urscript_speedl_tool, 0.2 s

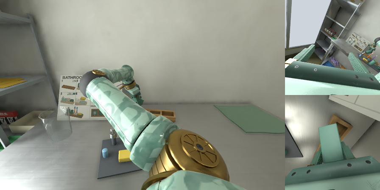R -35 330 672, 28 94 20, -52 -3 85, 52. L -363 252 -388, -54 12 83, 79 -26 55, 110. Base. Head -75 23. Camera 445, 0 38 92, 100 0 0

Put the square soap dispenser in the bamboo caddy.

speedl(in_tool([-0.011, 0.021, -0.018, -0.22, -0.39, -0.53]), a=5) # right
rq_move(159) # right
speedl(in_tool([0.000, 0.000, 0.000, 0.00, 0.00, 0.00]), a=5) # left
rq_move(0) # left
set_base([0.000, 0.000, 0.00])
set_head([0.00, 0.00])
